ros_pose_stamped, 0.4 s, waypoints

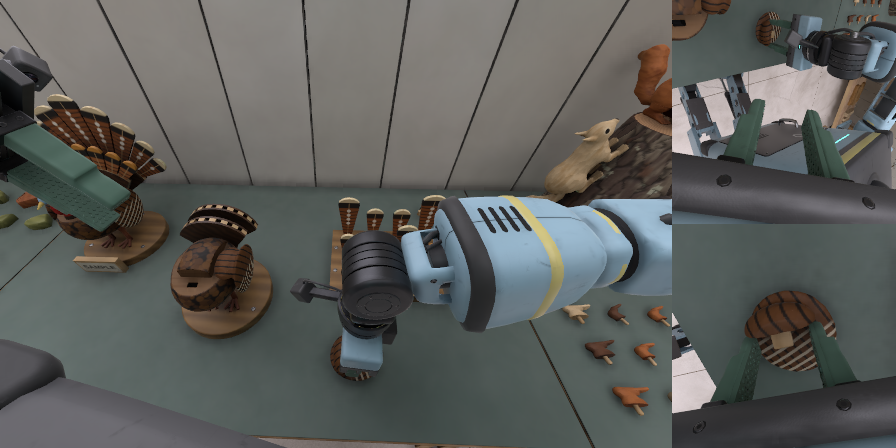R 349 24 36, -6 5 -100, 99 13 -5, 45. L 324 257 324, -1 -70 -72, 4 -71 70, 35. Base. Head 13 46. Camera 206 18 474, 68 16 -72, 23 -97 0
right_pose: {position: {x: 0.3494, y: 0.0235, z: 0.0355}, orientation: {x: -0.658, y: -0.752, z: 0.002, w: 0.039}}
right_gripper: {position: 0.0447}
left_pose: {position: {x: 0.3238, y: 0.2572, z: 0.3240}, orientation: {x: 0.926, y: 0.016, z: -0.011, w: 0.377}}
left_gripper: {position: 0.0348}
base: {forward: 0.0000, left: 0.0000, turn_left: 0.000}
head: {pan: 0.231, tilt: 0.798}

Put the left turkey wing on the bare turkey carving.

right_gripper: {position: 0.0001}
left_pose: {position: {x: 0.3237, y: 0.2572, z: 0.3243}, orientation: {x: 0.926, y: 0.016, z: -0.011, w: 0.377}}
head: {pan: 0.233, tilt: 0.798}
